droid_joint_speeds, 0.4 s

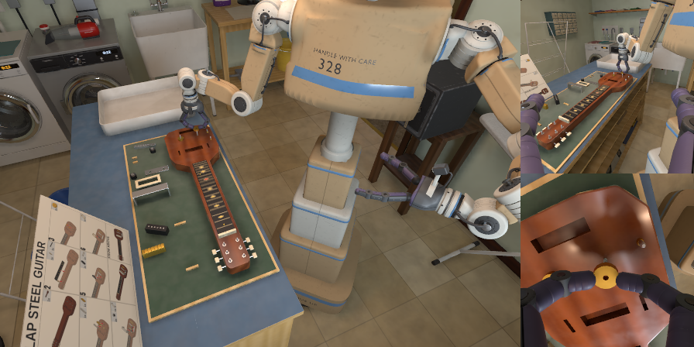R joints 13 7 100 98 -50 -110 -162, 83 -594 91, -1 0 -100, -34 94 0, 18, tips 0 -19 130, 0 16 131. L joints 60 39 -59 70 -72 59 108, 381 128 372, -25 -97 -7, -97 25 0, 126, tips 0 75 146, 0 -74 147. Torso joints 711. Base. Camera 950 72 888, -64 -27 -71, -39 92 -1

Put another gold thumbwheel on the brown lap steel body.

[-0.02, 0.00, -0.01, -0.03, 0.00, 0.03, 0.02, 0.98, 0.000, 0.000, 0.000, 0.000, 0.000, 0.000, 0.00, 0.00, 0.00, 0.00, 0.00, 0.00, 0.00, 0.00, 0.000, 0.000, 0.000, 0.000, 0.000, 0.000, 0.000, 0.000, 0.000, 0.000]
